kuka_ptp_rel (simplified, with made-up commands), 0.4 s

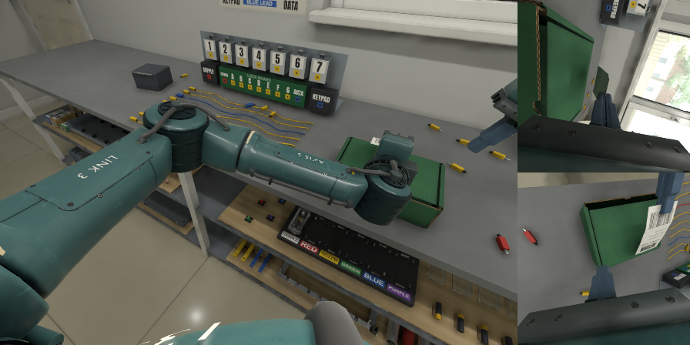R joints 110 43 -115 59 -53 77 -155, 600 -305 161, 12 36 -93, 23 90 37, 0. L joints 84 0 -101 91 4 -75 8, 564 -140 149, 94 -26 -21, 21 -5 98, 0. Torso joints 253. Base. Head 15 43. Camera 110 21 447, 71 19 -68, 26 -97 0

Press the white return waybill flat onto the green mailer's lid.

L: PTP_REL {A1 -0.67, A2 -2.66, A3 0.17, A4 -2.68, A5 -0.29, A6 0.10, A7 -0.27}
L: GRIP(0.2)
